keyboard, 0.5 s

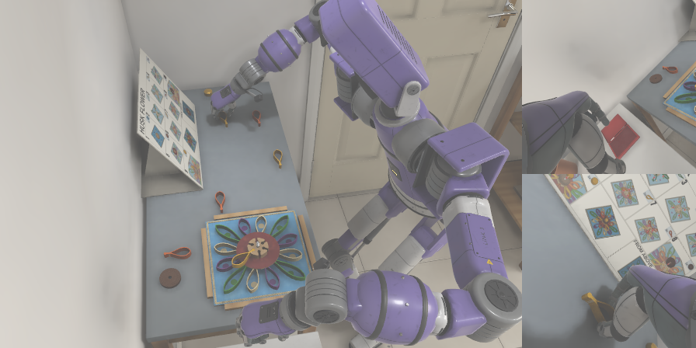R -145 1091 1293, -9 96 28, -95 0 -32, 14, tips 15 26 125, 15 66 125, 6 43 72, -10 41 64. L -3 885 388, -1 100 -1, 100 1 -8, 41, tips 15 -8 124, 15 -85 125, 6 -43 74, -10 -41 66. Base. Camera 1106, 0 74 68, 100 1 0

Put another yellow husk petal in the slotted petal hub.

R> d6 r48 s20 e4 x14 thumb 0 -1 0 middle 0 0 -2 ring 0 1 -2 L> x1
